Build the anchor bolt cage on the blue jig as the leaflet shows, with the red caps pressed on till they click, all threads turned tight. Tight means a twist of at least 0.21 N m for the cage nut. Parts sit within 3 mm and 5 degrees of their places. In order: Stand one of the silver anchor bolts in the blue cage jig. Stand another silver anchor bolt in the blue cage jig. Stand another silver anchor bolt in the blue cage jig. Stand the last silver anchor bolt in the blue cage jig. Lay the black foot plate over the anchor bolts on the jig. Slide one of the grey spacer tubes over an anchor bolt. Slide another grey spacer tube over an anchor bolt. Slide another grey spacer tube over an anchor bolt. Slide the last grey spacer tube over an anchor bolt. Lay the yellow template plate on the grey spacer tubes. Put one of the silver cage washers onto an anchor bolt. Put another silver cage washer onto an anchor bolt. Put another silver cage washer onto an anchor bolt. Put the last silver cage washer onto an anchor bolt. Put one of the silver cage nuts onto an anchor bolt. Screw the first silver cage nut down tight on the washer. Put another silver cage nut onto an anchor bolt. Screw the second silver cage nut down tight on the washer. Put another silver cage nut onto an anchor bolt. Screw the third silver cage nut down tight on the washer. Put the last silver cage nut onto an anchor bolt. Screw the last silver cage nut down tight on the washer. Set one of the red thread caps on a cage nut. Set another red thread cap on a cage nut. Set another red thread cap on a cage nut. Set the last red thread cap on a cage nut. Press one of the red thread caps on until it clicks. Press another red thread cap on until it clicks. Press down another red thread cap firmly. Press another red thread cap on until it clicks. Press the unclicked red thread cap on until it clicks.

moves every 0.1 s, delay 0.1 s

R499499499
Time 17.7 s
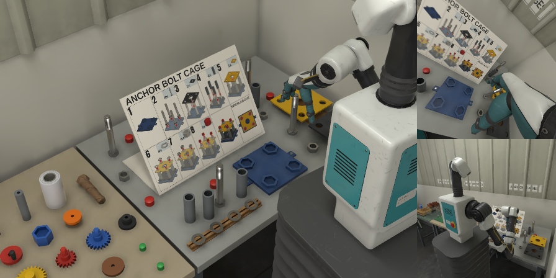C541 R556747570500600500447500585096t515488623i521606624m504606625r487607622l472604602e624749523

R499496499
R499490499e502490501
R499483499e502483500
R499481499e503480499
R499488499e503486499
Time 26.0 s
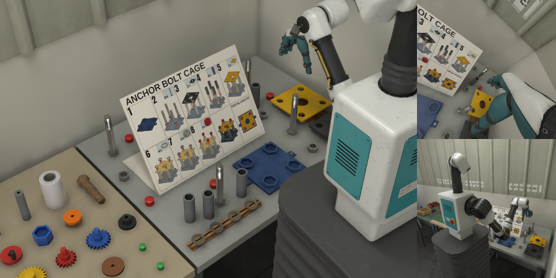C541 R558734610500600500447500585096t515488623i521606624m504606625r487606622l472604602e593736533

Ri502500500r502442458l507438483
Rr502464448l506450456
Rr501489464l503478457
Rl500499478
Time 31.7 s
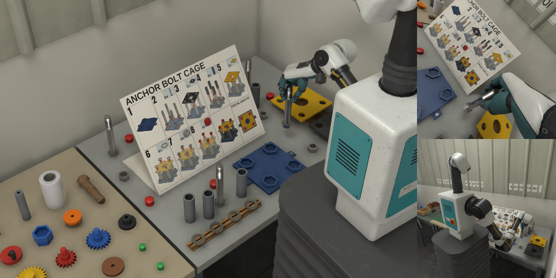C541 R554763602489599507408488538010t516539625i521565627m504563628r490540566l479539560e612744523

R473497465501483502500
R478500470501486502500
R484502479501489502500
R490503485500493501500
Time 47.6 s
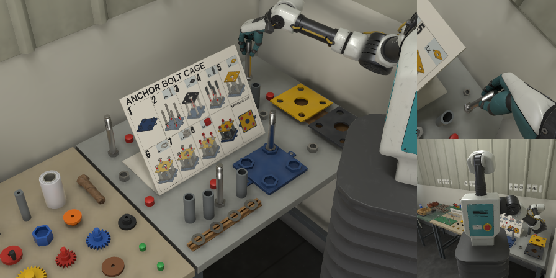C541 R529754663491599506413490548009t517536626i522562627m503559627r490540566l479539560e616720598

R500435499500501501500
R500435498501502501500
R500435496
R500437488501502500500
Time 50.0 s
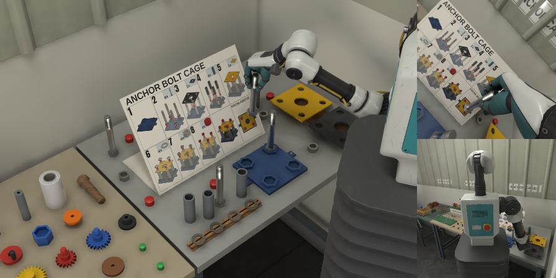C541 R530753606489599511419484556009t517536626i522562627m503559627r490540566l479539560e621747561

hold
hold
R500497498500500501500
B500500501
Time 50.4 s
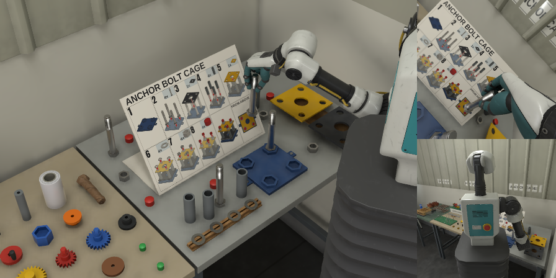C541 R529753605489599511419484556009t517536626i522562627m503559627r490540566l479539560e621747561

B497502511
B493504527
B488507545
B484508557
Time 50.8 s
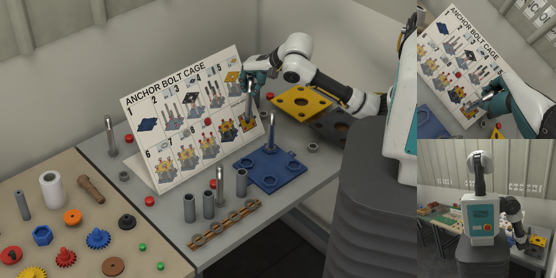C541 R523754598487599510415484550009t517536626i522562627m503559627r490540566l479539560e618747559

B482509563
B484508559
B488507546
B492504529
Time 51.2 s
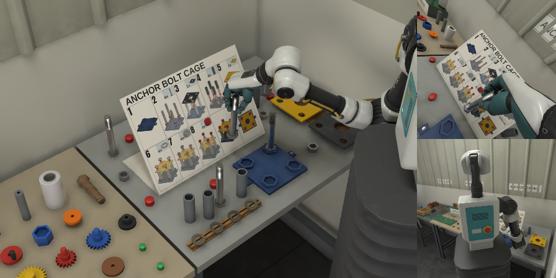C541 R513753578486599508408484537009t517536626i522562627m503559627r490540566l479539560e613747556

hold
hold
hold
hold
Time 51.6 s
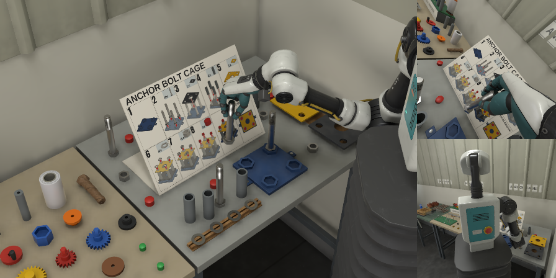C541 R511754575486599508407484534009t517536626i522562627m503559627r490540566l479539560e611747555

hold
hold
hold
hold
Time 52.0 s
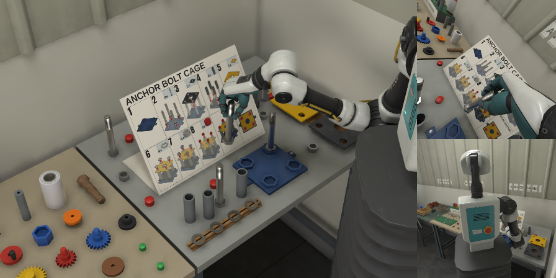C541 R511753574486599508407484534009t517536626i522562627m503559627r490540566l479539560e611747554

hold
hold
hold
hold
R508504497
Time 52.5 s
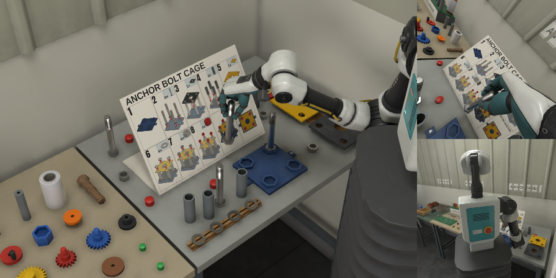C541 R511753574486599508407484534009t517536626i522562627m503559627r490540566l479539560e611747555

R516511497
R525520497
R527522497
R524520496
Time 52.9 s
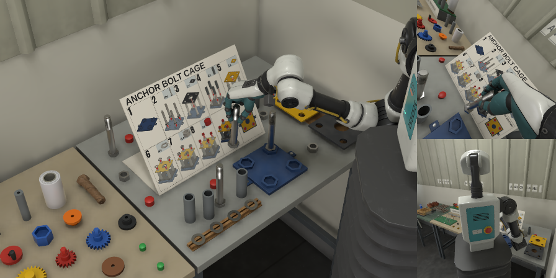C541 R517759574486599508407484534009t517536626i522562627m503559627r490540566l479539560e622747555

R518514497
R510507498500500499500
hold
hold
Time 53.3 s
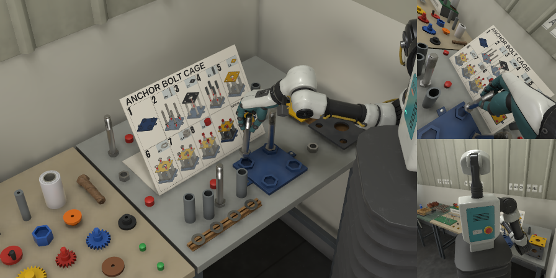C541 R524765573486599508407484534009t517536626i522562627m503559627r490540566l479539560e629746556

hold
hold
R500498498
hold
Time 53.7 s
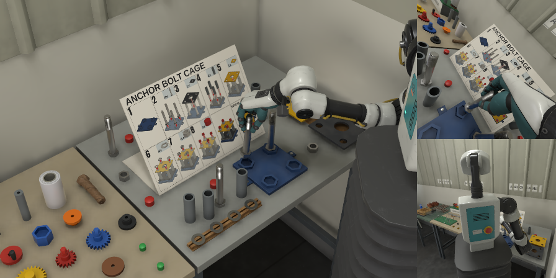C541 R524765573487599508407485534009t517536626i522562627m503559627r490540566l479539560e629746556

hold
R499500498499498499500
R498504497498495497500
R498510498497495497500
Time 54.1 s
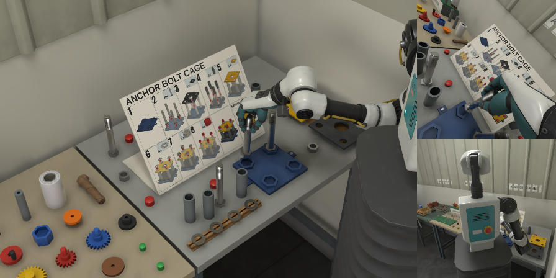C541 R524766573487599507407485533009t517536626i522562627m503559627r490540566l479539560e629746556

R499513498498497498500
R500510498
R500504498500499500500
hold
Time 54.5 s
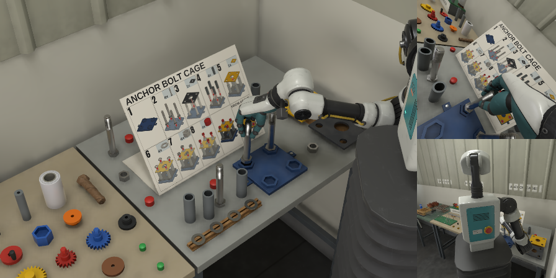C541 R523771573490599504405489529009t517536626i522562627m503559627r490540566l479539560e629745557

hold
hold
hold
hold
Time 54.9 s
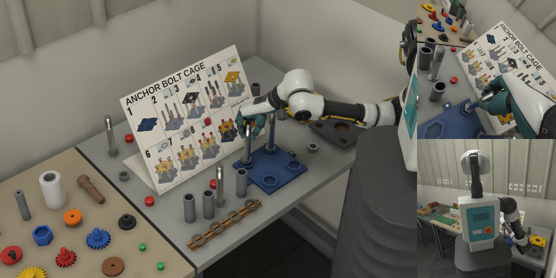C541 R523771573490599504405489528009t517536626i522562627m503559627r490540566l479539560e629745557

R499498499
hold
hold
hold
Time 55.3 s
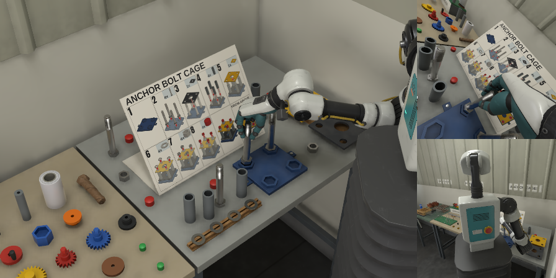C541 R523771573490599504405489528009t517536626i522562627m503559627r490540566l479539560e629745557

R499500499500500499500
R498503499499500498500
R498506499
R499507499
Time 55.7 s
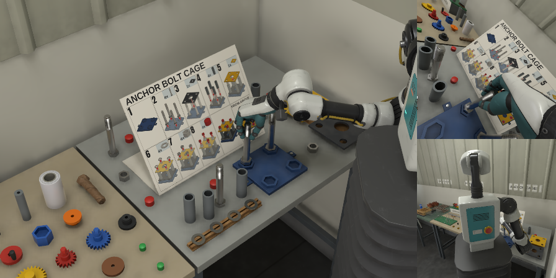C541 R523772573491600503405490529009t517536626i522562627m503559627r490540566l479539560e628745557

R500505499501498500500
R500501499501496500500
hold
R500499499500498500500
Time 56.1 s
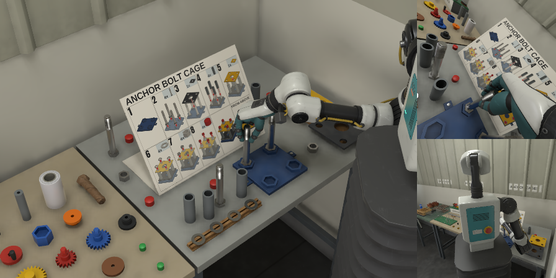C541 R523774573491600503404491526009t517536626i522562627m503559627r490540566l479539560e628745557

hold
hold
R500500499t496505498i499492497m501498498
Rt499502499i500497499m500499499
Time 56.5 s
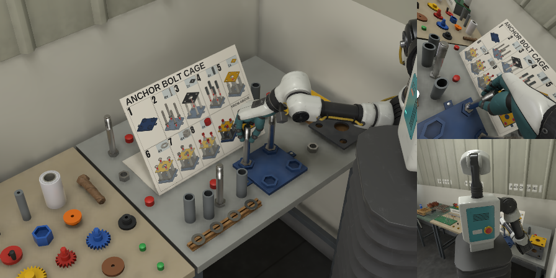C541 R523774573491600503404491525009t517536626i522562627m503559627r490540566l479539560e629745558

Rt500499500i500501500m500501500
Rt501498500i499504500m499502500
R499499499t501496500i499506500m499504500
R499497498t499484499i500515499m500514499
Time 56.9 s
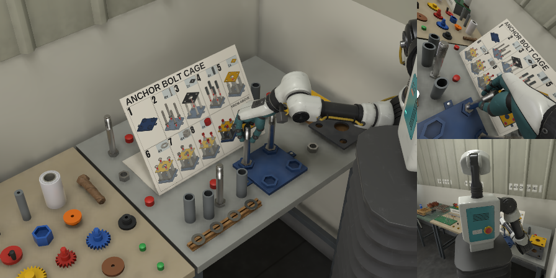C541 R523775573491600503404491525015t517533626i522565627m502562627r490540566l479539560e629745558

R499489498i501512499m503515498
R500480499t498490499i502506499m503508499
R500469499t499497499i502499499m503501499
R499463498500499500500i501498500
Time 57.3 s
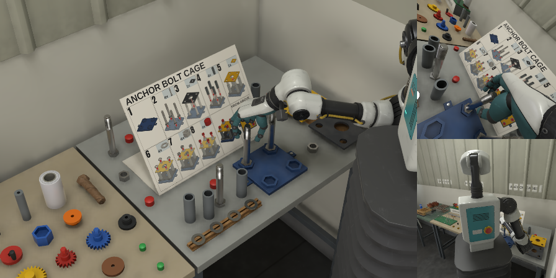C541 R523772573491600503404491525042t516519625i522576626m505576626r490540566l479539560e628745559

R494465491500494500500
R489471483500488500500
R484482474500483500500
R482491469500481499500
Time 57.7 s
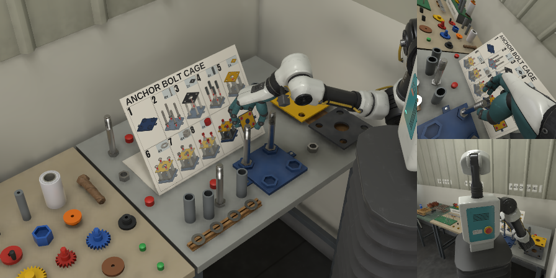C541 R521758569491600502402490515041t515519624i524575626m506575625r490540566l479539560e621744563

R480498466499480499500
R480499466499479500500
R480500467499479500500
R481500467500479500500
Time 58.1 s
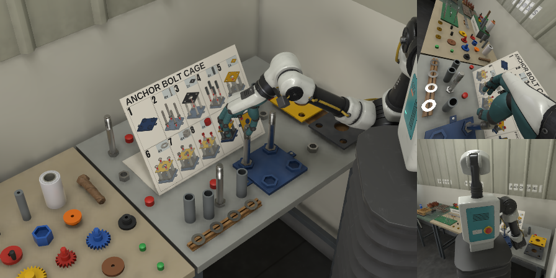C541 R514757558491600500401491492041t515519624i524575626m506575625r490540566l479539560e613747554

R481501467500479500500
R481502467500479500500
R483504471500481500500
R486506474500484500500
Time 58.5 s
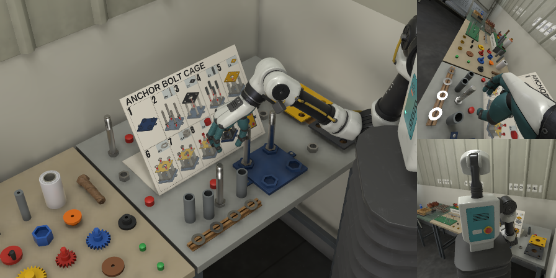C541 R506758544492600497408491461041t515519624i524575626m506575625r490540566l479539560e599748542

R491507482500488500500
R494507488499492500500
hold
R499501497500498500500
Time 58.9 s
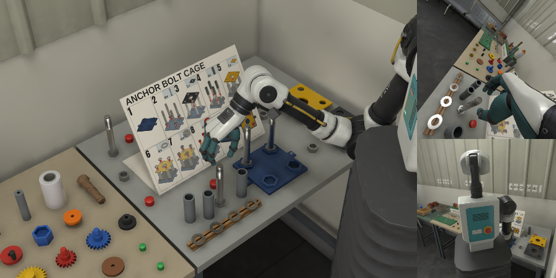C541 R502761538493600495415491448041t515519624i524575626m506575625r490540566l479539560e595748539

R500499499
hold
hold
R500506498
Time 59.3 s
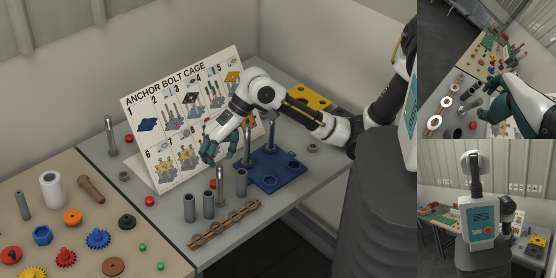C541 R502762537493600495416491447041t515519624i524575626m506575625r490540566l479539560e595748538

R500514498
R501522498
R501524499
R501525499
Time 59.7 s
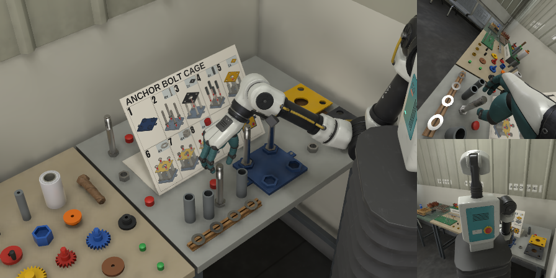C541 R502769537493600495416492447041t515519624i524575626m506575625r490540566l479539560e597749537

R500522499
R500516499
R500511499
R501505498
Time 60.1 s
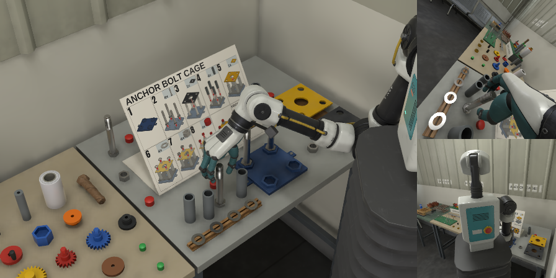C541 R502776537493600495416491447041t515519624i524575626m506575625r490540566l479539560e599749537

R501502498
hold
hold
Rt500507500i497493500m498493500
Rt501520500i498492501m498491502
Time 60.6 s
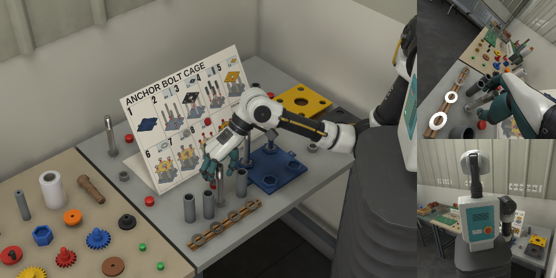C541 R502777537493600495416491447041t515519624i524575626m506575625r490540566l479539560e600749536

Rt502520500i499492501m498491502
Ri500490500m500490500
Rt501511498m500491498
Rt501514496i499488497m500492498
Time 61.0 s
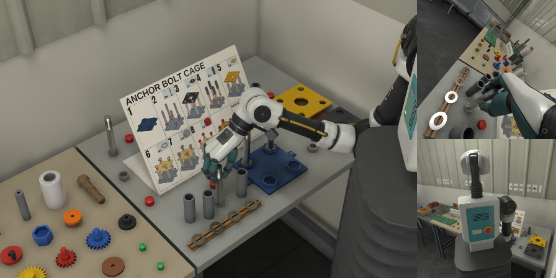C541 R502777537493600495416491447013t517536625i522565627m504562627r490540566l479539560e600749536

Rt501520494i499489497m500490497
R500499499t501524491m501487495
Rt500525490m501487495
Rt499525490m501488495
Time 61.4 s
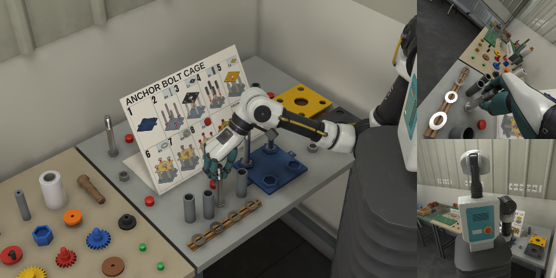C541 R502777537493600495416491447010t517537625i522564627m503559627r490540566l479539560e600749537

R500499499t498526489m501489495
hold
hold
R500490499500499500500
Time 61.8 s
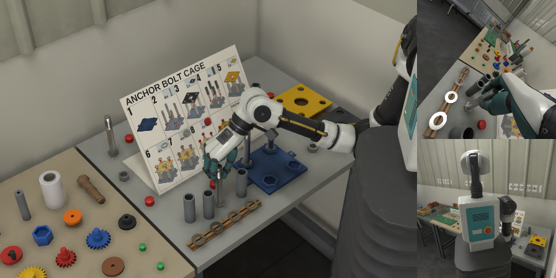C541 R502777537493600495416491447009t517538625i522565627m503559627r490540566l479539560e600749537

R500480499500498500500
R499466499500495501500
R500456499500491501500
R502447500500487502500
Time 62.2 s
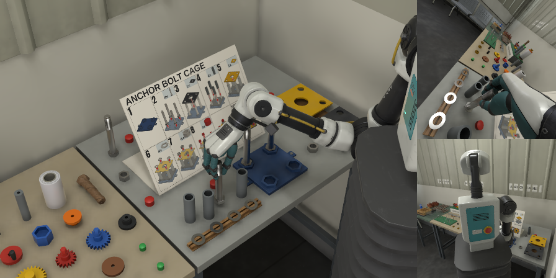C541 R502770537493600495418491443009t517538625i522565627m503559627r490540566l479539560e596748540

R506444502499485502500
R514446506499485501500
R523450511499485501500
R532465516499485501500
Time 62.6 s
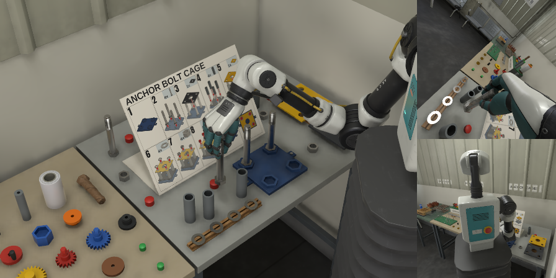C541 R504752538492599493429489431009t517538625i522565627m503559627r490540566l479539560e592745549

R539479519499486501500
R543496521499486501500
R545508521499486501500
R543520519498485500500
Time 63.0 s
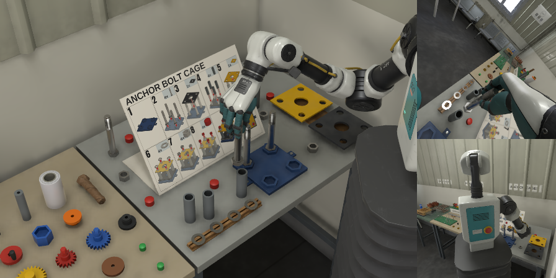C541 R520744547491599491446488417009t517538625i522566627m503560627r490540566l479539560e610728585

R539530517498485500500
R531535515498486500500
R523536512499488501500
R516530508499490501500
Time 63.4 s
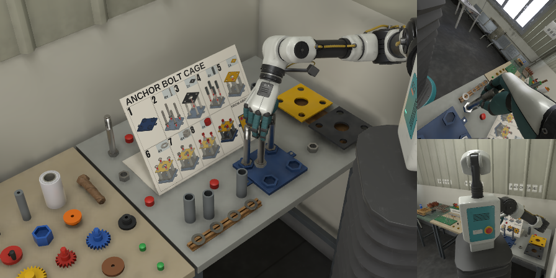C541 R534756554493599487462486408009t517538625i522566627m503560627r490540566l479539560e622714597

R511522505499493500500
R507513503500495500500
hold
R501500499
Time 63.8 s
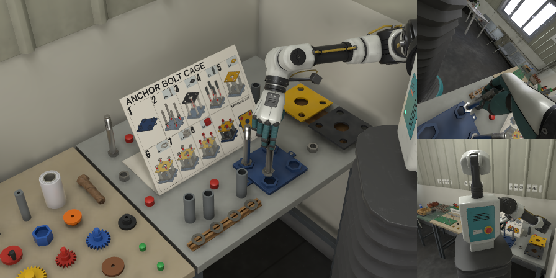C541 R538765556493599486471485406009t517538625i522566627m503560627r490540566l479539560e624716596

hold
hold
R500498498500497499500
R500499498501494498500
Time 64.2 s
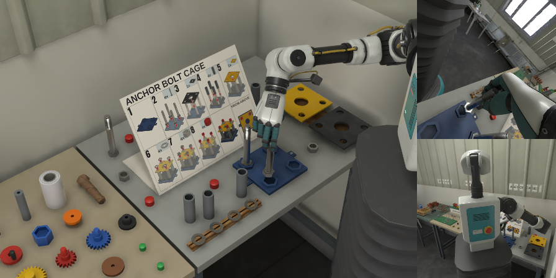C541 R538765556493599486471485405009t517538625i522566627m503560627r490540566l479539560e624716596

R500503498501491498500
R500507498502491498500
R499511499501493499500
R500511499501496499500
